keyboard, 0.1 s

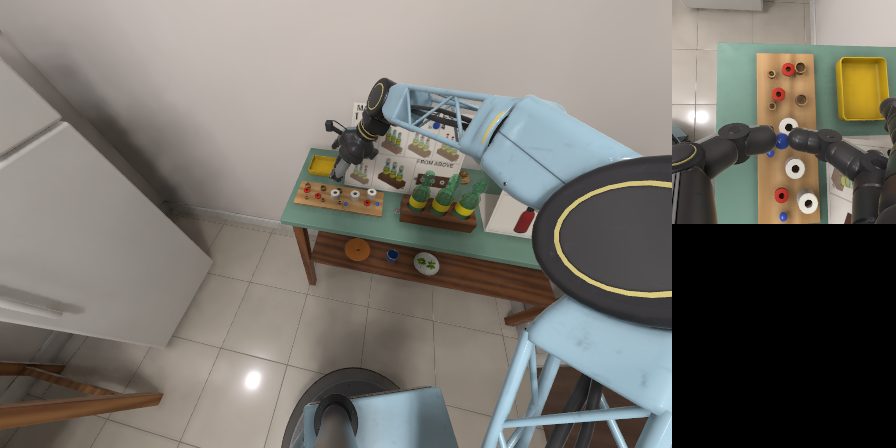R -3 508 567, -46 87 18, 26 -6 96, 9, tips 0 -19 158, 30 100 174, 0 14 160, -30 100 173. Base. Head 83 55. Camera 675, 0 82 57, 100 0 0

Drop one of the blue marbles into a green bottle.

> d20 r13 s2 e3 x9
